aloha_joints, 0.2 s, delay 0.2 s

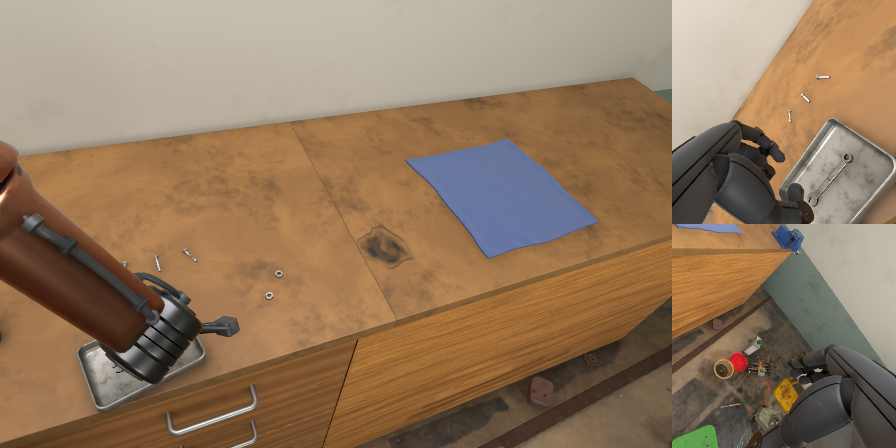R joints -40 56 -21 75 -33 30 50, 600 55 206, 0 1 -100, 100 0 0, 81, tips 13 -10 103, 18 89 104, 3 90 105, -11 90 102. L joints 44 23 9 132 -98 55 147, 255 457 97, -9 4 -100, 16 -99 -5, 16, tips 14 -20 91, 14 -59 91, 5 -36 62, -9 -33 55. Torso joints 137. Camera 309 97 685, 34 59 -73, 92 -38 13
[0.775, 0.396, 0.164, 2.301, -1.707, 0.966, 2.567, 0.19, 0.014, -0.020, 0.091, 0.014, -0.059, 0.091, 0.005, -0.036, 0.062, -0.009, -0.033, 0.055, -0.693, 0.979, -0.370, 1.313, -0.577, 0.531, 0.879, 1.00, 0.013, -0.010, 0.103, 0.018, 0.089, 0.104, 0.003, 0.090, 0.105, -0.011, 0.090, 0.102, 0.137]

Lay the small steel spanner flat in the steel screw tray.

[0.772, 0.386, 0.167, 2.309, -1.697, 0.968, 2.562, 0.20, 0.014, -0.019, 0.091, 0.014, -0.059, 0.091, 0.005, -0.037, 0.062, -0.009, -0.033, 0.055, -0.694, 0.978, -0.370, 1.315, -0.577, 0.530, 0.880, 1.00, 0.013, -0.010, 0.103, 0.018, 0.089, 0.104, 0.003, 0.090, 0.105, -0.011, 0.090, 0.102, 0.137]
